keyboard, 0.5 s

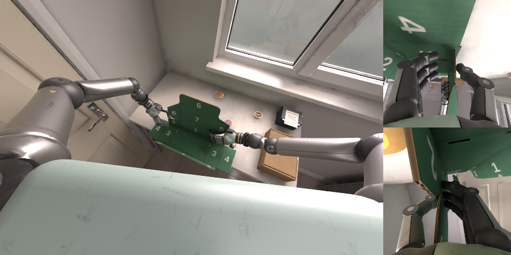R 110 669 327, -85 38 36, -42 -8 -90, 0, tips 0 -18 142, 23 -3 144, 0 -3 143, -23 -3 143. L -155 706 431, 60 75 -28, 44 -1 90, 35, tips 0 27 145, 23 -25 146, 0 -26 146, -23 -25 146. Base. Head 7 61. Camera 755, 0 88 48, 100 0 0

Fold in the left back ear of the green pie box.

R> a1 L> d5 f2 s47 i10 x1
